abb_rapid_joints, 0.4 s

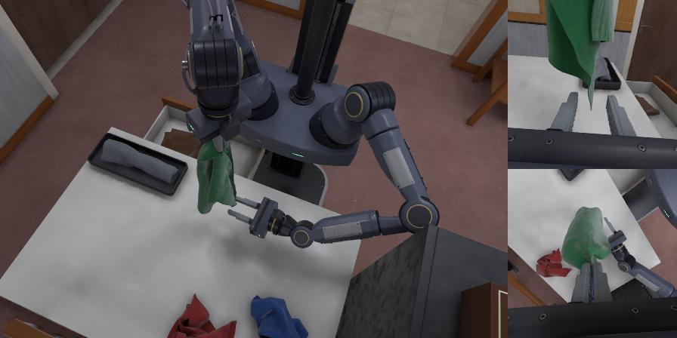R joints -35 27 -4 57 -16 106 151, 451 -78 1317, 0 0 -100, -85 53 0, 3. L joints 42 90 46 99 13 32 -130, 410 -64 904, -6 -99 -10, -100 6 0, 37. Torso joints 589. Base. Camera 800 98 1940, -45 -13 -88, -36 93 5
T_ROB_R: MoveAbsJ [-35.1,26.9,-3.6,57.1,-15.8,106.2,150.8], vmax, fine, tool0;
T_ROB_R: g_MoveTo 2.6;
T_ROB_L: MoveAbsJ [42.5,90.0,45.9,99.3,12.9,32.1,-130.4], vmax, fine, tool0;
T_ROB_L: g_MoveTo 37.4;
Set_torso [589.2];
Set_base [0.0,0.0,0.0];

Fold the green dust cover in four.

T_ROB_R: MoveAbsJ [-35.1,26.9,-3.6,57.1,-15.8,106.3,150.8], vmax, fine, tool0;
T_ROB_R: g_MoveTo 0.0;
T_ROB_L: MoveAbsJ [41.1,91.3,46.5,99.3,13.0,30.1,-130.4], vmax, fine, tool0;
Set_base [-0.1,0.0,0.0];
